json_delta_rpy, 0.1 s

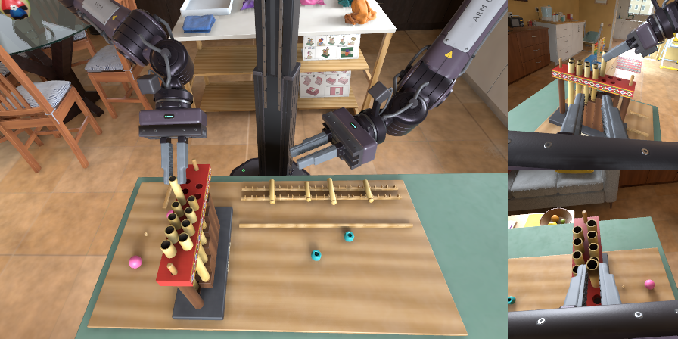R 605 44 287, 72 27 -64, 35 -94 0, 13. L 488 244 295, 63 -75 -17, -76 -64 0, 21. Base. Camera 831 310 662, -59 -28 -76, -37 93 -5

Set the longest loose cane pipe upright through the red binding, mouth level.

{"right": {"position": {"x": 0.9, "y": -0.7, "z": -13.0}, "grip": 0.00}}
